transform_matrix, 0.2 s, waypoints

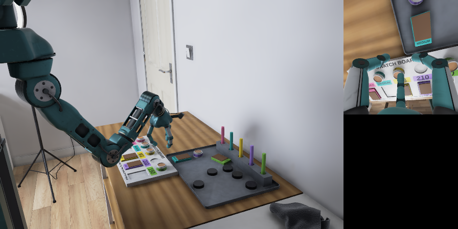R 525 220 74, 7 8 -99, -71 -70 -11, 57, tips 0 -37 152, 32 19 152, -32 18 152. Base. Camera 170 -941 618, 31 89 -32, 94 -34 -6
matrix: 0.700 -0.711 0.072 0.525 -0.714 -0.695 0.079 0.220 -0.006 -0.107 -0.994 0.074; gripper: 0.057; thumb: 0.000 -0.037 0.152; index: 0.032 0.019 0.152; middle: -0.032 0.018 0.152
base: 0.000 0.000 0.000

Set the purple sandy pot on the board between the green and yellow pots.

matrix: 0.570 -0.821 0.038 0.616 -0.822 -0.569 0.029 0.175 -0.002 -0.047 -0.999 0.071; gripper: 0.058; index: 0.033 0.019 0.152; middle: -0.032 0.019 0.152
base: 0.001 0.000 0.000
